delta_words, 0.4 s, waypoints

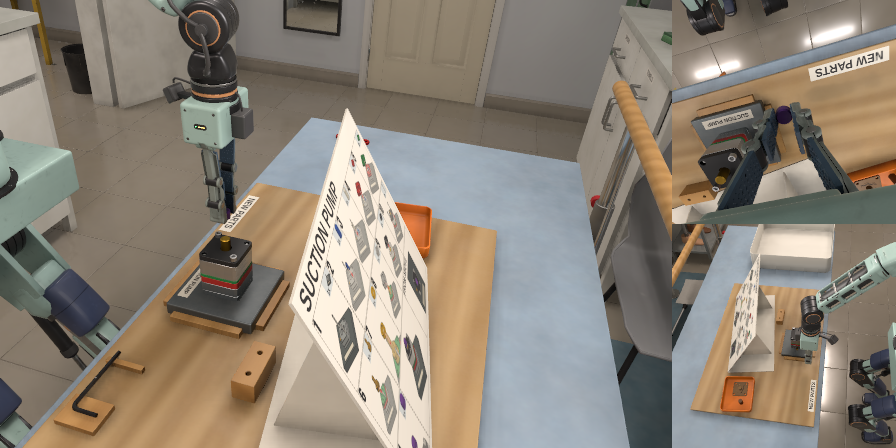R -151 464 755, 1 100 1, 29 -1 96, 21. Base. Camera 569, 3 54 84, 100 -6 0

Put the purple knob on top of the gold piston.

R right 14 up 54 near 70 tipaway 0 close 11
